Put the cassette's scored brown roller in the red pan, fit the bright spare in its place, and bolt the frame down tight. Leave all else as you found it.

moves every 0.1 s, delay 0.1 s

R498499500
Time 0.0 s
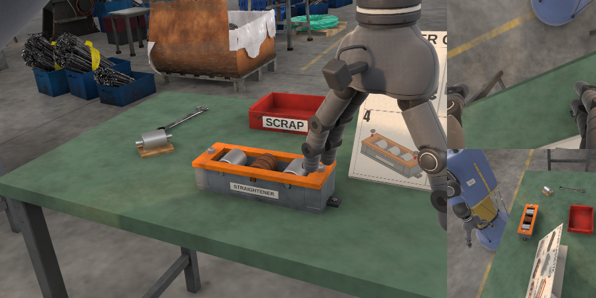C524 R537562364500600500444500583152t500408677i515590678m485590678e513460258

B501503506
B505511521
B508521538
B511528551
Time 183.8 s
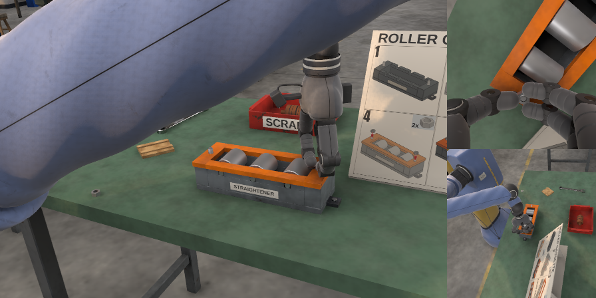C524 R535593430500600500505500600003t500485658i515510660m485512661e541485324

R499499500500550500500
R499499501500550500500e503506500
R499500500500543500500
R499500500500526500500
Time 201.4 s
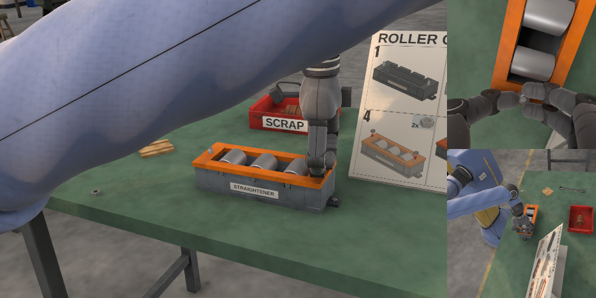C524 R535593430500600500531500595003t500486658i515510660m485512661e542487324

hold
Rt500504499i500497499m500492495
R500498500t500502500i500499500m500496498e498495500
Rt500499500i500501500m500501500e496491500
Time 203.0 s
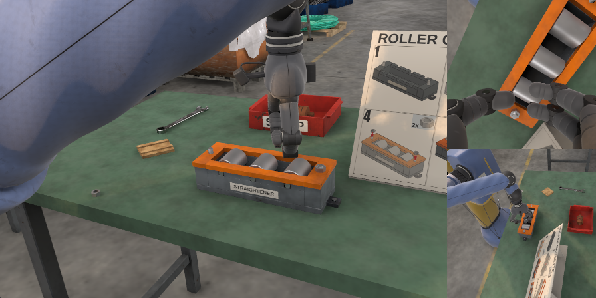C524 R518583434501600500497500600017t500480658i515519660m485519661e536474328

R446499510500477501500e494491523
R445499510500476501500e494491525
R445499510500475501500e493491527
R445498510500474501500e491490529
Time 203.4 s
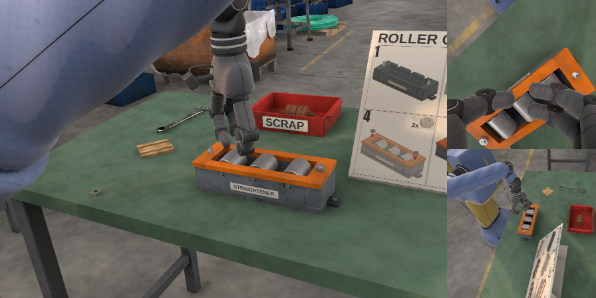C524 R495583438501600500464500593017t500480658i515519660m485519661e533468338

R446499510500474501500e490490530
R446499510500475501500e489491532
R445499511500475501500e488491533
R445499510500474501500e489496536
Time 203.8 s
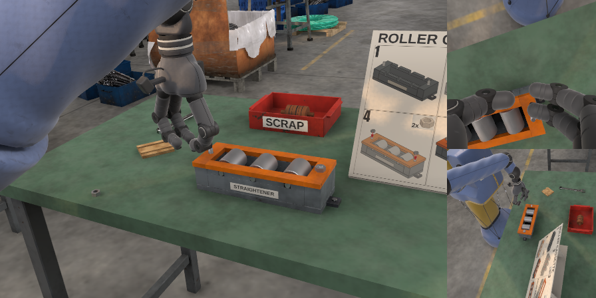C524 R473583443502600500432501573017t500480658i515519660m485519661e527462353

R446499510500474502500e490500537
R446499510500475502500
R446501511500474501500
R445505511500473501500
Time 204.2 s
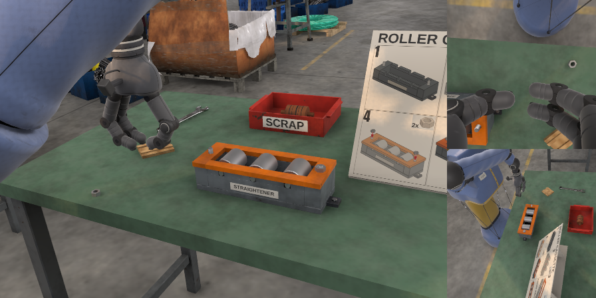C524 R451583447501600500410501543017t500480658i515519660m485519661e521459369

R449513510500472501500e480500544
R452523508500470501500e480505547
R462530506500472501500e485512544
R472534505500476501500e491519539
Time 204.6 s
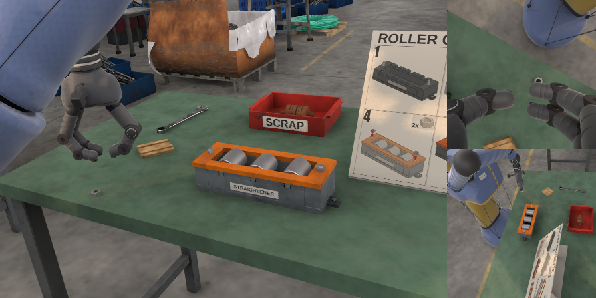C524 R431590452501600499400501502017t500480658i515519660m485519661e511458390

R483529504501482501500e496518528
R490520502501489501500
R494510500501494500500
hold
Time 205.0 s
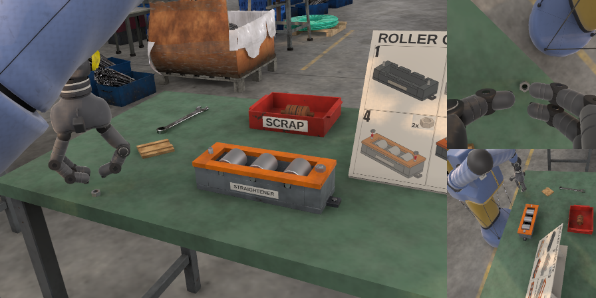C524 R424602453500600500402500479017t500480658i515519660m485519661e507463404

hold
R499503500500499500500
R499508500
R500511499500498500500
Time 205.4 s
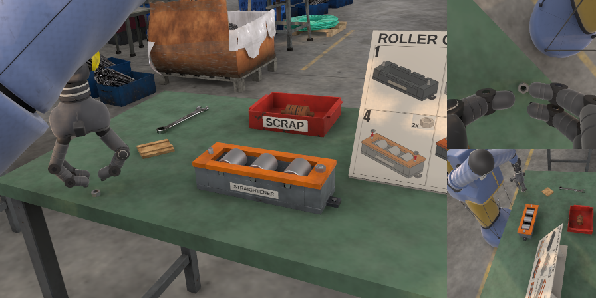C524 R424603453501600500403501477017t500480658i515519660m485519661e507465405

R500512499500498500500
R499511499
R498508499
R498506500
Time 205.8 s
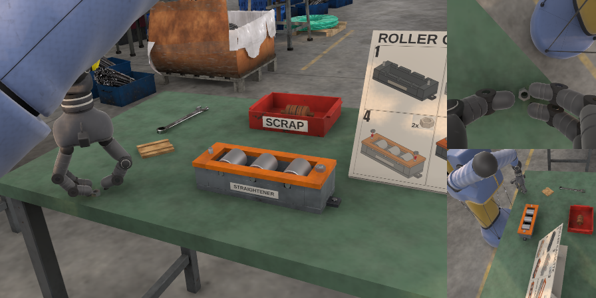C524 R424608453500600500403500475017t500480658i515519660m485519661e508468408

R499505500
R499503500
hold
hold
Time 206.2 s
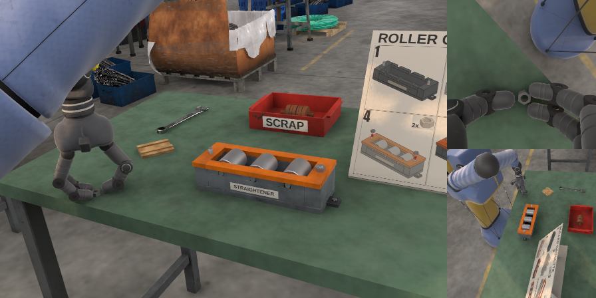C524 R424610453500600500403500475017t500480658i515519660m485519660e508470410

Rt500505500i500496500m500495500
Rt500506500i500495500
Ri500495500m500494500
Rt500504500i500495500m500494500
Rt500503500i500495500m500494500
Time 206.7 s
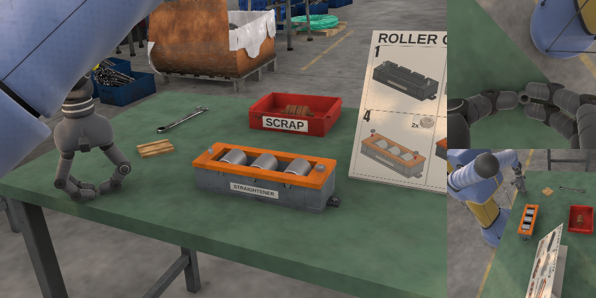C524 R424610453500600500403500475007t500485659i515514660m485514661e508470410

Rt500498500i500495500m500494500
R499500500t500500499i500499499m500499499
Rt500503498i500499498m500498498
Rt500506497i500498498m500498498
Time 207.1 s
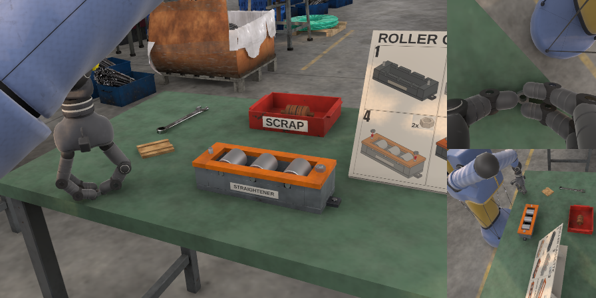C524 R424610453500600500403500475004t500484659i515511660m485510661e508470410

Rm500497498
R499499500i500496499m500496498
R499495500i500496498
R499489500500498500500e500492492
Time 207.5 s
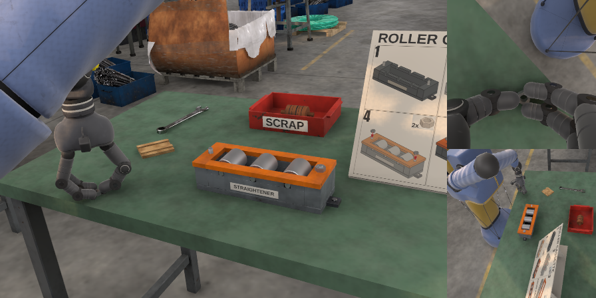C524 R424610453500600500403500475003t500486658i515512660m485511660e508470410

R500481500500488500500e500486486
R502473501500477500500e500482480
R504467501500467500500e501479475
R506463501500460500500e501477471
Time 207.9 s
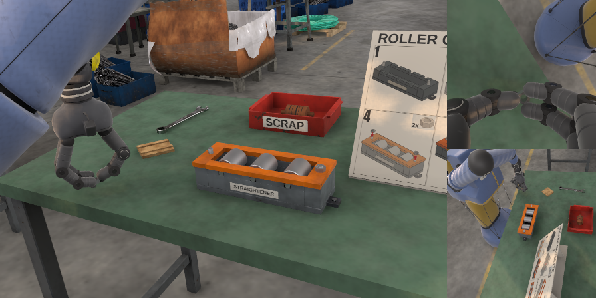C524 R425601453500600500412500453003t500486658i515512660m485511660e508464404

R511466502500456500500e503481470
R516472502500456500500e505486471
R522480503500458500500e508491472
R528486504500460500500e510495474
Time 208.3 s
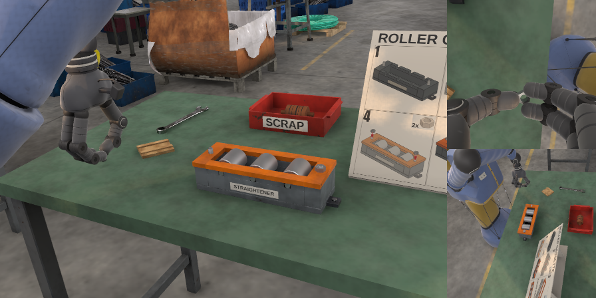C524 R431588453500600500456500410003t500486658i515512660m485511660e508456392

R532491504500462499500e511498476
R534494504500462499500e512500477
R536498504500462499500e512502478
R537499505500462500500e512503479
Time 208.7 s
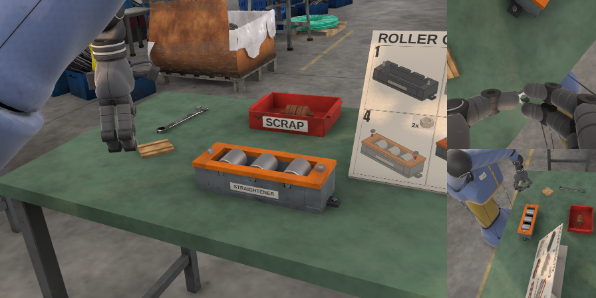C524 R445585455500600500511500401003t500486658i515512660m485511660e512454381

R537500504500462499500e511503480
R537500504501462499500e509502482
R537500504501461499500e508502483
R537499504500461499500e507501484
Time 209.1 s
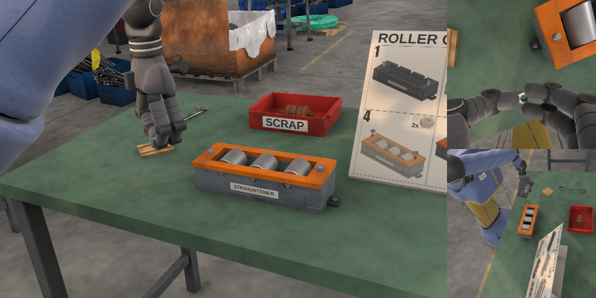C524 R462586456499600500562500421003t500486658i515512660m485511660e517455372

R537500504500461499500e506502486
R534499505501464499500e505501487
R531499504501467499500e504500489
R524499503500474499500e502500493
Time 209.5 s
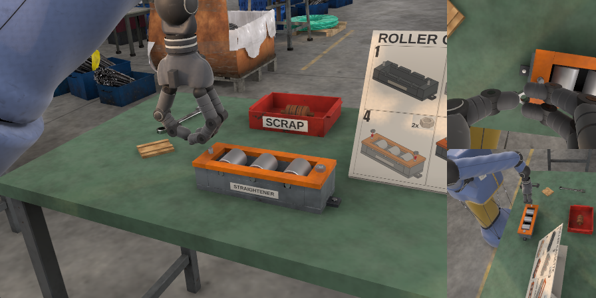C524 R477586458500600500594500465003t500486658i515512660m485511660e519455366

R516500501500483499500e502501496
R507499501500491499500
hold
R499499500
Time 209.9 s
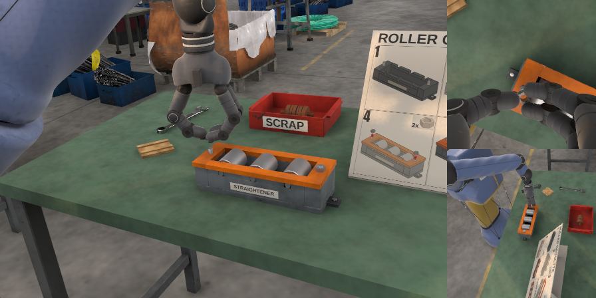C524 R484586459500600500599500487003t500486658i515512660m485511660e519455364

hold
hold
R498502499
R498506499
R499509499
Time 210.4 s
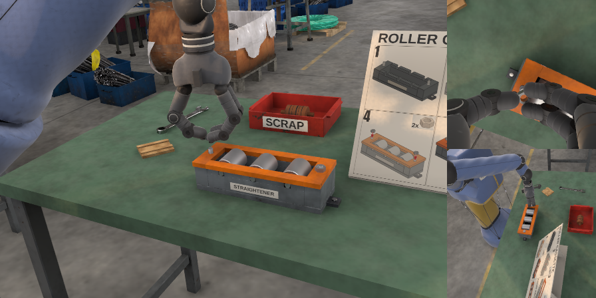C524 R484587458500600500599500487003t500486658i515512660m485511660e519455364

R499509500
R499507500
R498505500
R498503500
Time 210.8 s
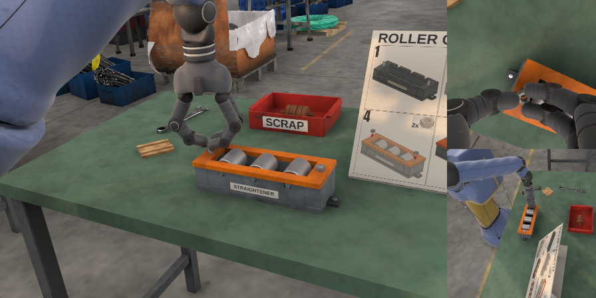C524 R484591458500600500599500486003t500486658i515512660m485511660e521457366

R499503500
hold
hold
R499500501500510500500
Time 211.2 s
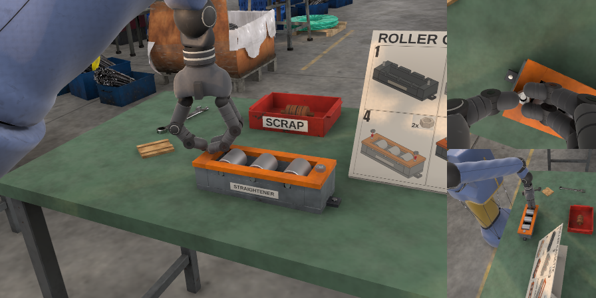C524 R484592458500600500599500487003t500486658i515512660m485511660e521458366

R499500501500521500500e503505500
R499499502500533500500
R500500502500543500500t500504499
R500500502500549500500e509511500
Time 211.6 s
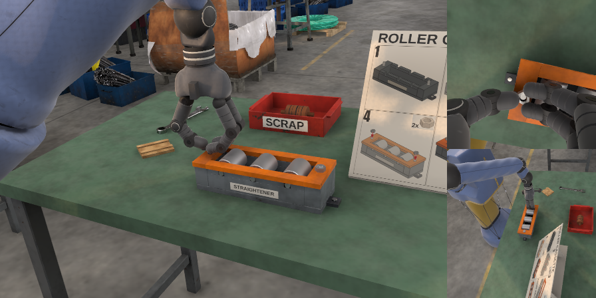C524 R484592459500600500592500460003t500486658i515512660m485511660e522459366

R500500502500549500500
R500500501500549500500e507509500
R501500501500549500500
R501500501500550500500
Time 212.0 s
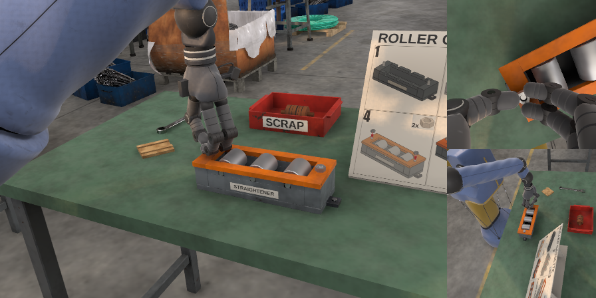C524 R484592459500600500544500410003t500486658i515512660m485511661e525463366

R501500500500550500500e507511499
R501500500500549500500
R500500500500549499500
R500500500500550500500e507510500
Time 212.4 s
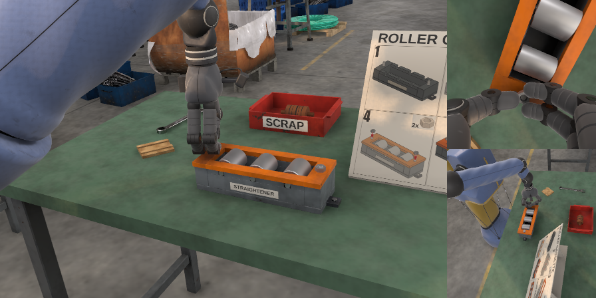C524 R485592459500600500474500403003t500486658i515512660m485511661e528467366

R500500499500549500500
R500500499500549500500
R500500499499550500500e506510499
R499500499499550500500
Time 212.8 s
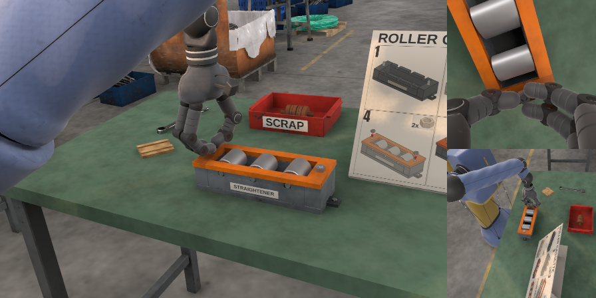C524 R485592459500600500417500444003t500486658i515512660m485511661e530471365

R499500499500549500500i500495497m500495497e505509500
R499500499500549500500
R498500499500549500500e505509500
R498500499500549500500
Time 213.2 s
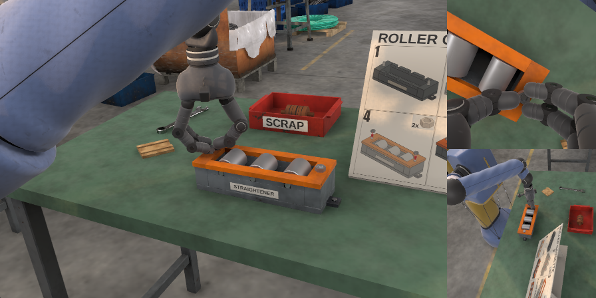C524 R485592458500600500401500513003t500486658i515512660m485511661e532473365

R498500499500549500500e505509499
R498500499499549500500
R498500500499549500500e505509501
R498500500500550500500
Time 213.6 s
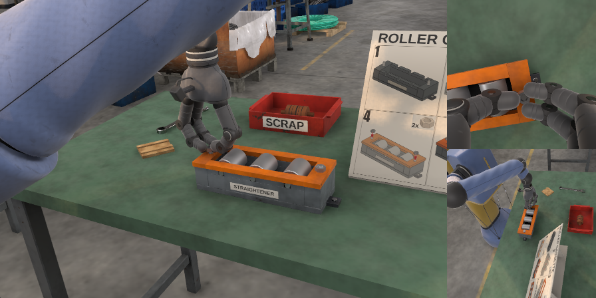C524 R485592458500600500433500574003t500486658i515512660m485511660e534476365

R497500500500549500500e504508500
R498500500500549500500
R498500501500549500500
R498500501500550500500e504509501
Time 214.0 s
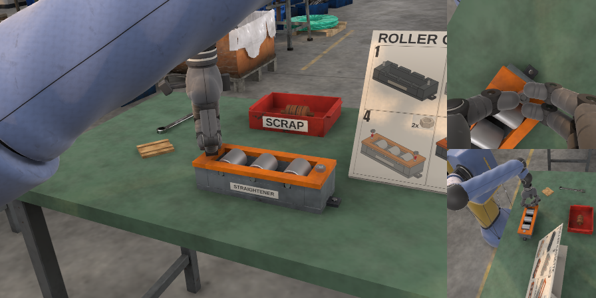C524 R485592458500600500499500600003t500486658i515512660m485511660e535479365

R498500501500540500500
R498500501500521500500
hold
hold
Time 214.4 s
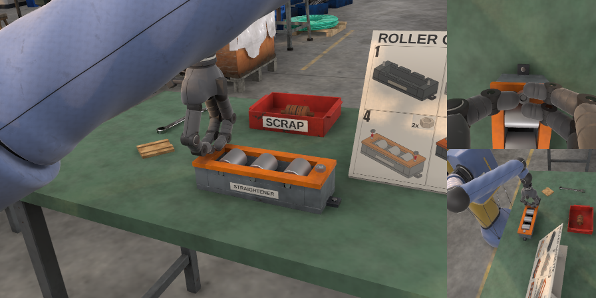C524 R484592458500600500551500586003t500486658i515512660m485511660e536481366

R499499500
hold
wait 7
R499499500500499500500t500502500i500498499m500498499e499497498
R499500500500497500500t500499500i500499500m500499500e495492500
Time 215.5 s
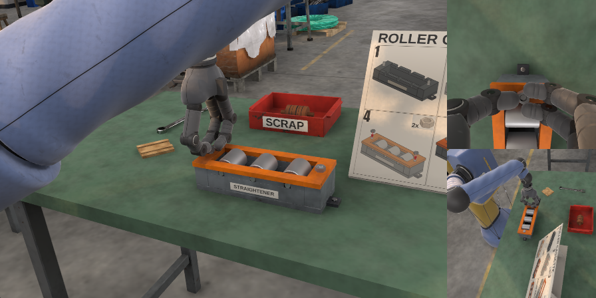C524 R484592458500600500551500586003t500486658i515512660m485511660e536482365

R499500500500496500500t500498500i500502500m500502500e494490500
R499500500500496500500t500497500i500503500m500503500e495491499
R499500500500495500500t500496500i500505500m500505500
R499499500500493500500t500495500i500505500m500507500
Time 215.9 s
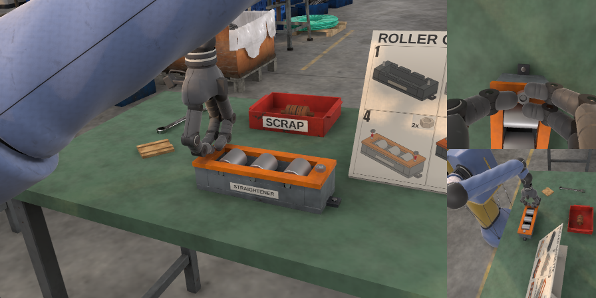C524 R484593458500600500547500588008t500483658i515514660m485513660e534477365

R499499500500486500500i500504500
R499499499500477500500t500499500
R499499499500466500500m500501500e497495499
R499498500500457499500
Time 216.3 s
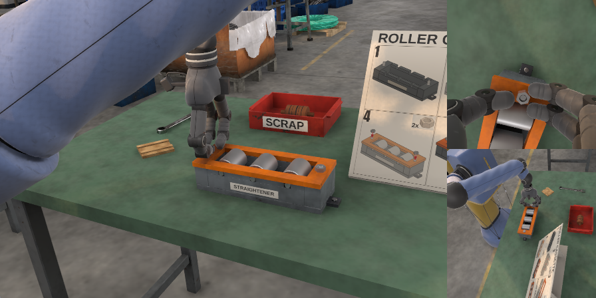C524 R485593458500600500522500598017t500479658i515518660m485519660e534476365

R499498501500453500500
R500499500500452500500e498495498
R500499500500452500500
R499498500501451500500e496493498
